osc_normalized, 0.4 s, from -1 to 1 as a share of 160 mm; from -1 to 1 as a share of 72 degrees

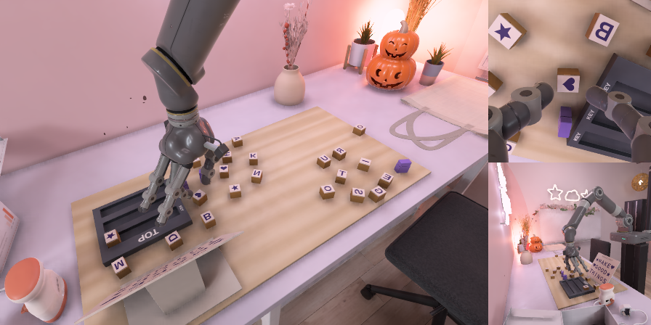R 659 58 72, -1 4 -100, -23 97 5, 33, tips 0 -29 176, 30 124 157, 0 27 178, -30 123 159. Base. Camera 244 214 510, 61 -44 -66, -62 -78 -5

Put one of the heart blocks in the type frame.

[0.000, -0.002, -0.151, -0.006, 0.000, -0.001, 0.57, 0.000, 0.000, 0.000, 0.000, 0.000, 0.000, 0.000, 0.000, 0.000, 0.000, 0.000, 0.000, 0.000, 0.000, 0.000]
